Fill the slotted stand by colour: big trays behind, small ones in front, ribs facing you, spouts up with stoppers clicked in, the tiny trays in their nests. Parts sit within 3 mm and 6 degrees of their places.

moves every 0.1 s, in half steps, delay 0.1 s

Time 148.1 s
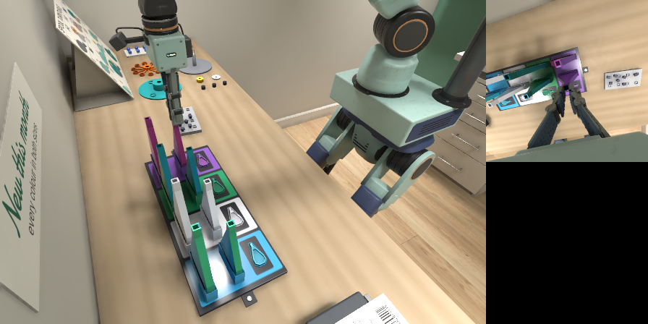C543 R464592387502600497454504589011e535489428

R500510500
R500512500
R500514500
R500512500
R502506501
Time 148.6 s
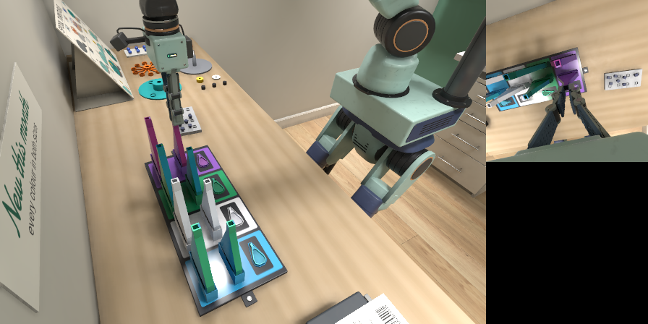C543 R464592387501600496454504589011e535489428

R502500501
R500490500
R500484500
R500486500
hold
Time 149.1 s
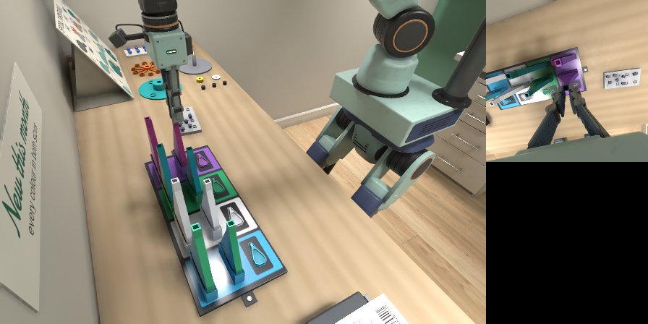C543 R464590387502600496454504589011e535489428

hold
hold
R500506500
R500512500
R500512500
R500508500
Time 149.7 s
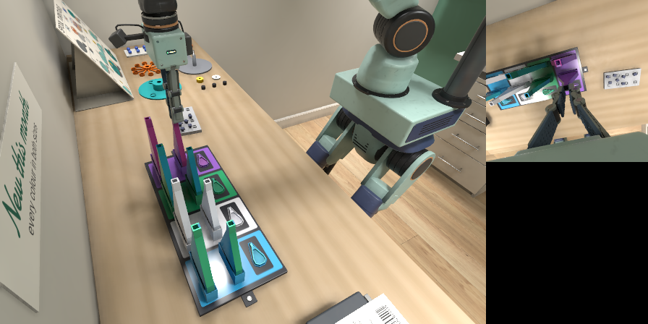C543 R464591387502600496454504589011e535489428

hold
R500502500
hold
hold
R500500500500500500510
hold
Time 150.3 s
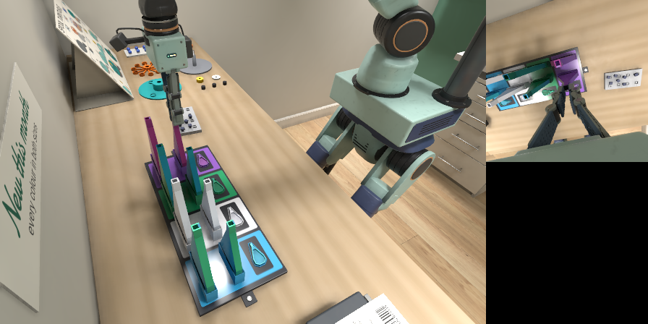C543 R464592387502600497454504589011e535489428

hold
hold
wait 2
R500496500
R500480500
R500468504500504500500
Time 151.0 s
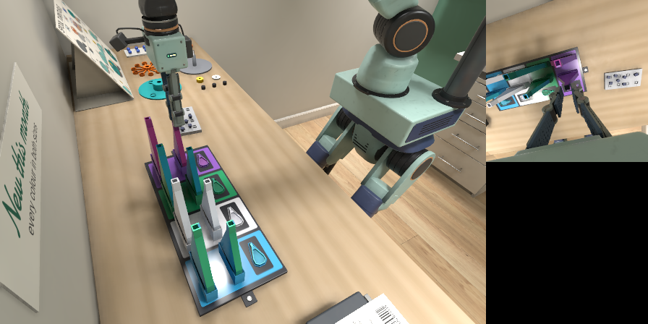C543 R464592387502600497454504589021e535489428

R495476528500514500500
R488494556500528500500
R483518577501544498500
R478534588503556499500
R477544592503564499500e487512525
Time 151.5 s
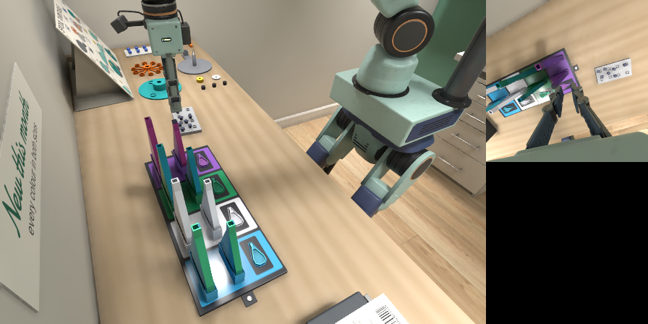C543 R461590400501600497478503598021e536488432

R479544591503568499500e485516524
R479542591503572499500e485516520
R479542587502570501500e485518515
R480542589504570502500e482520516
R480544589504570500500
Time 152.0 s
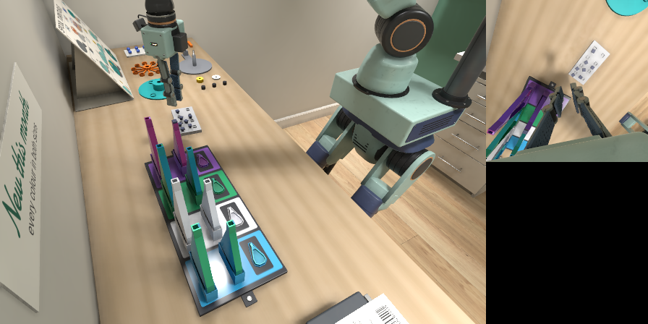C543 R455601423501600498536502593021e533492437

R480546589502564501500
R478548588502556501500
R483546575502544501500
R487544551502528501500
R494534524501514503500
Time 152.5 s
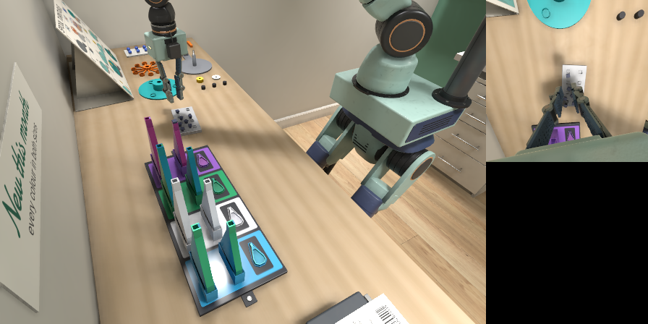C543 R449615447501600499582500557021e525502443

R499526508
R500514500
hold
hold
hold
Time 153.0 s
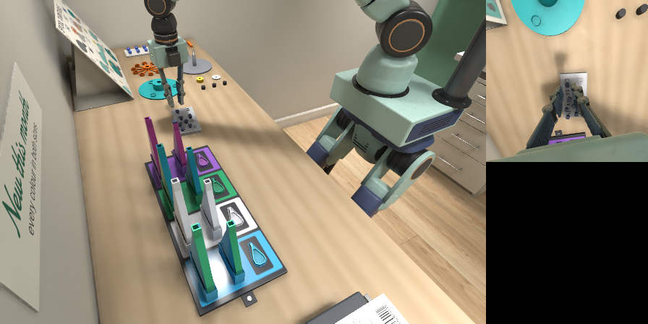C543 R449619449500600499584501554021e524503444

R500512500501498498500
R500526500499496497500
R500530500
R500524500
R500518500
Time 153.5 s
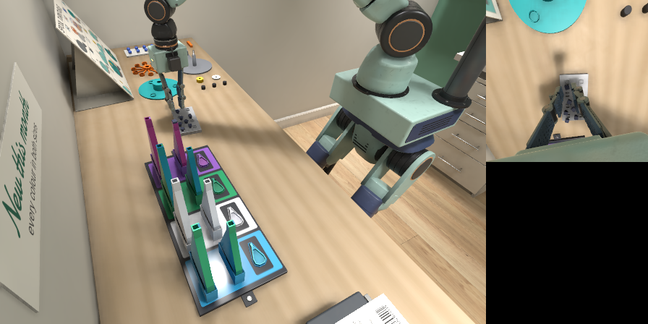C543 R449624449501600499583500555021e522506444

R500510500
R500504500
hold
hold
hold
R500500500500500500488
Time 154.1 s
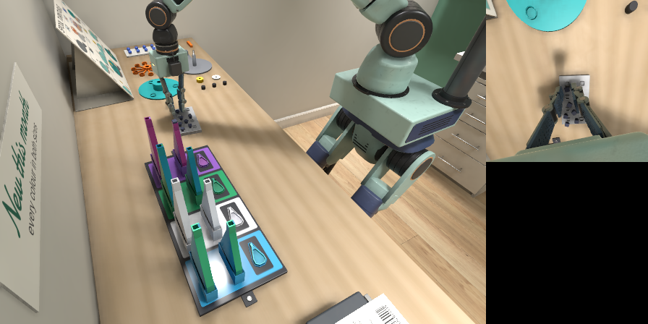C543 R449626449501600499583500555021e521507444

hold
hold
hold
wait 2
R500478500
R499456497500498500500
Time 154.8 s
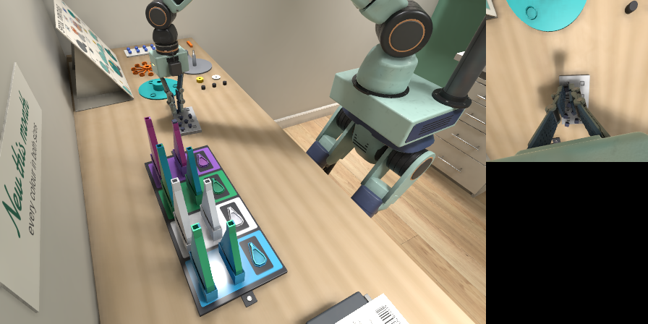C543 R449626449501600499583500555011e521507444

R499438476500488500500
R500430448500474500500
R500428422500458500500
R501430405500446500500
R499432398500436500500
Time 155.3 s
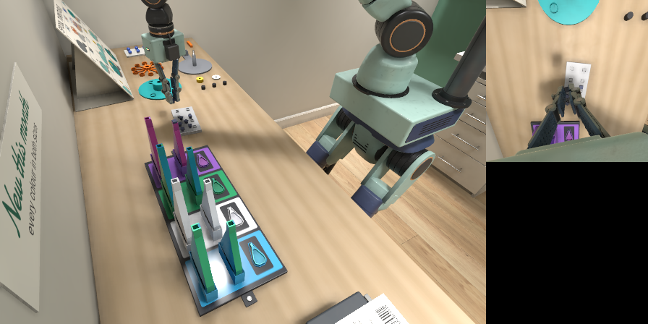C543 R449610439500600499571500570011e526499440

R501436400500432500500e512482477
R501436400500430500500e507488479
R498436402500430500500
R499436398500428500500
R499436398500430500500
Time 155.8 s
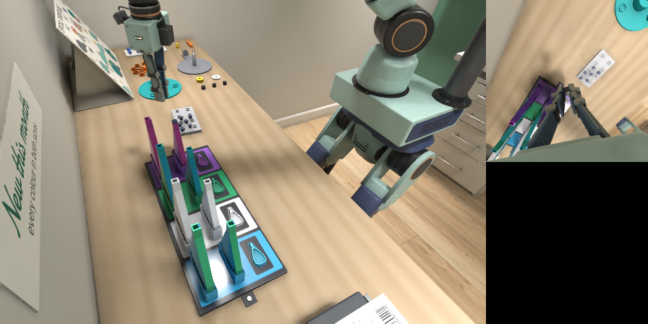C543 R449592412500600500515500599011e530494432

R499438400500438500500
R499438398499444497500
R500452413499458497500
R499470430500470500500
R501496461499484502500
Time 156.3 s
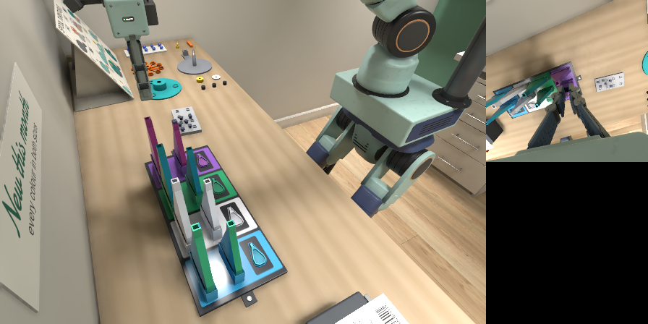C543 R449575385501600500460500592011e529496422

R500516489
R499516502
hold
hold
hold
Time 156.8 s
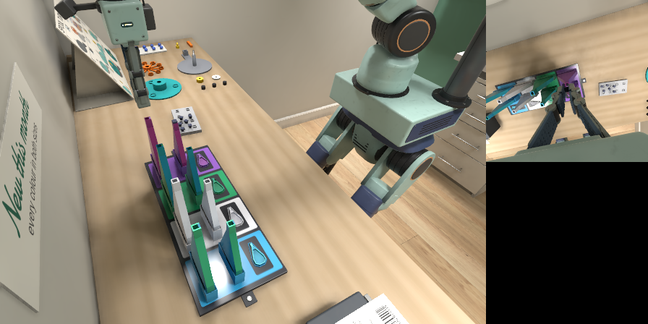C543 R450576380500600500454500589011e528497419

R503514503
R505528504498500499500
R503528503
R502522501
R500514500
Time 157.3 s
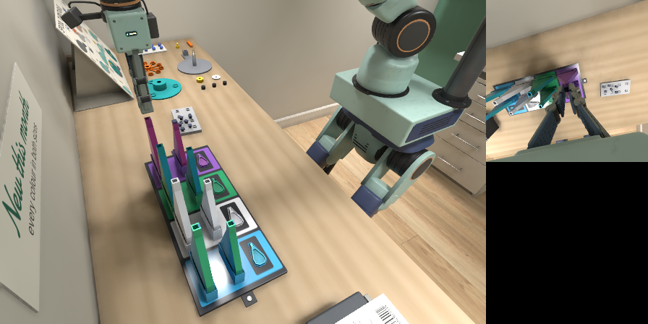C543 R450581380500600499454501589011e528497420

R500510500
R497508501
R497506501
R498506499
R498506499
